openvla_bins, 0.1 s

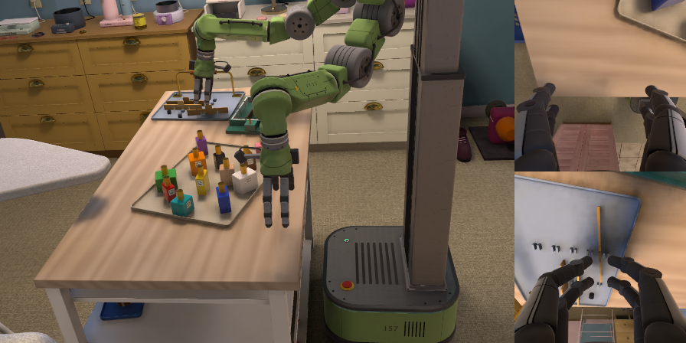R -192 -258 1911, -10 86 50, -5 50 -87, 21, tips 18 -18 147, 18 19 146, -18 19 146, -18 -18 147. L 53 71 1230, 10 86 49, 14 -50 85, 126, tips 18 74 147, 18 -74 147, -18 -74 147, -18 74 147. Base. Camera 768, -9 -86 -49

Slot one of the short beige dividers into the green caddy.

128 128 128 128 128 128 43 128 128 128 128 128 128 128 128 128 128 128 128 128 128 128 128 128 128 255 128 128 128 128 128 128 128 128 128 128 128 128 128 128 128
